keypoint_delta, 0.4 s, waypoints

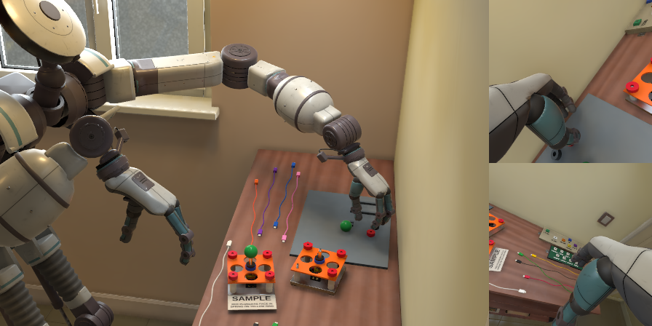R -170 741 1108, 0 100 0, 92 0 -40, 119, tips 21 -14 152, 30 130 154, 6 130 155. L 355 966 1580, 0 100 0, -78 0 63, 34, tips 21 -30 154, 34 -85 155, 9 -85 155. Base. Camera 1059, 0 45 89, 100 -1 0

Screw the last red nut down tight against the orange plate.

R500500500500499500500500500 L522522539491500496509500508t500500500i500500500m500500500 B500500500
